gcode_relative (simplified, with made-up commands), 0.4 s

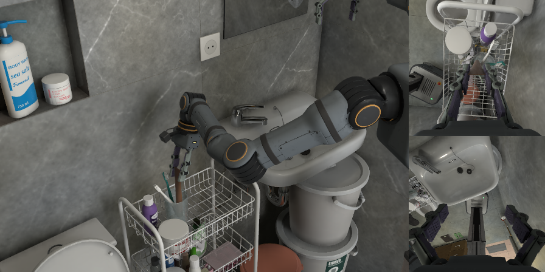R 607 14 1316, 0 0 -100, 0 -100 0, 106. L 404 600 962, -17 29 -94, 86 50 0, 27. Camera -830 784 1874, 83 -18 -53, -23 -97 -3

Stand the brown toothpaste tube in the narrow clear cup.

T2 G91 G1 X-0.7 Y0.0 Z-20.6 A-0.1 B0.2 C0.1 S42.1
